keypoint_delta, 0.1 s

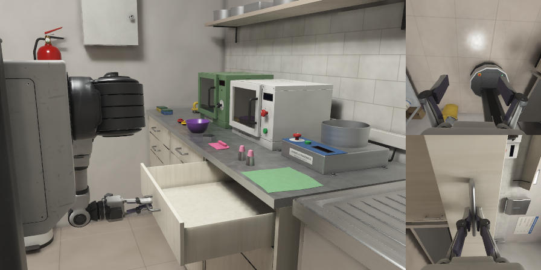R -184 489 1087, 94 0 35, 0 -100 0, 9. L -800 368 924, 0 100 0, 94 0 35, 96. Camera 1276, 0 22 98, 100 -1 0

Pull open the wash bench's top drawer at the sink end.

R500500500500525499500474499 L500500500500500500500500500
